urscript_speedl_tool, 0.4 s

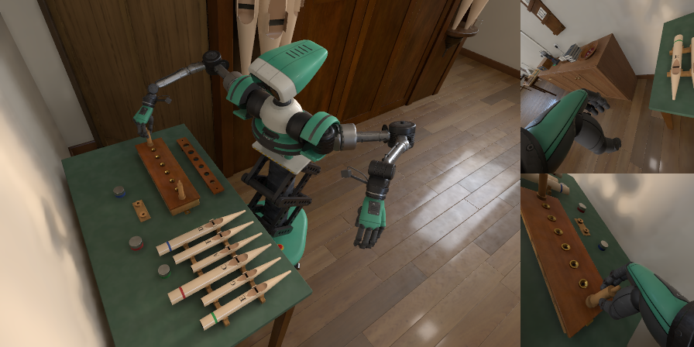R -504 965 1217, -1 100 -7, -38 -7 -92, 13, tips 15 34 124, 24 62 125, 6 62 125, -10 43 56, -22 42 51. L 367 811 561, -1 100 1, 21 0 98, 62, tips 15 -9 125, 21 -85 126, 4 -86 125, -12 -86 122, -26 -84 111. Base. Camera 1093, 4 70 71, 100 -6 0

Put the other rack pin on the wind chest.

speedl(in_tool([0.001, -0.003, 0.019, 0.00, 0.00, 0.00]), a=5) # right
rq_move(255) # right
set_thumb([0.003, 0.026, -0.020]) # right
set_index([-0.001, -0.014, -0.010]) # right
set_middle([-0.002, -0.014, -0.008]) # right
set_ring([0.000, 0.000, 0.000]) # right
set_little([0.000, 0.000, 0.000]) # right
speedl(in_tool([0.000, 0.000, 0.000, 0.00, 0.00, 0.00]), a=5) # left
rq_move(91) # left
set_thumb([0.000, 0.000, 0.000]) # left
set_index([0.000, 0.000, 0.000]) # left
set_middle([0.000, 0.000, 0.000]) # left
set_ring([0.000, 0.000, 0.000]) # left
set_little([0.000, 0.000, 0.000]) # left
set_base([0.000, 0.000, 0.000])
